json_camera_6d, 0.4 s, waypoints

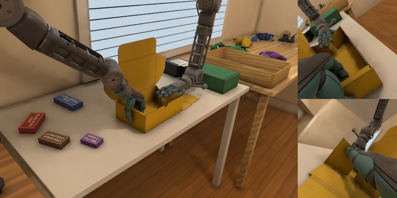R 98 32 1127, -44 90 -5, -48 -28 -83, 28, tips 56 104 74, 27 143 97, 4 150 106, -18 145 97. L -56 70 939, -6 91 41, -65 28 -71, 26, tips 15 -28 123, 21 -68 125, 4 -69 124, -12 -68 122. Base. Camera 1271, 4 -89 -46
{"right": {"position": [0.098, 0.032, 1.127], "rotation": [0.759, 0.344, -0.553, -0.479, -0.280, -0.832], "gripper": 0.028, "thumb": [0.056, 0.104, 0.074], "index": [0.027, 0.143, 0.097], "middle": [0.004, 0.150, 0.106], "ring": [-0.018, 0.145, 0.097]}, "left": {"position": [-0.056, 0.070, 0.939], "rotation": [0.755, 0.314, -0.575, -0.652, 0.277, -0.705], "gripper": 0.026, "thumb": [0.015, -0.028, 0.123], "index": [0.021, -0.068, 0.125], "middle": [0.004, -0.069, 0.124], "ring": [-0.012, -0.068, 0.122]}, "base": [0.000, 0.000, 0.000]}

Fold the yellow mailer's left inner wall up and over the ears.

{"right": {"position": [0.101, 0.037, 1.132], "rotation": [0.760, 0.336, -0.557, -0.495, -0.257, -0.830], "gripper": 0.026, "thumb": [0.055, 0.104, 0.074], "index": [0.030, 0.139, 0.101], "middle": [0.004, 0.153, 0.102], "ring": [-0.020, 0.138, 0.105]}, "left": {"position": [-0.058, 0.074, 0.938], "rotation": [0.756, 0.312, -0.576, -0.651, 0.263, -0.712], "gripper": 0.004, "thumb": [0.016, -0.042, 0.120], "index": [0.020, -0.056, 0.122], "middle": [0.004, -0.063, 0.123], "ring": [-0.012, -0.066, 0.121]}, "base": [0.000, 0.000, 0.000]}
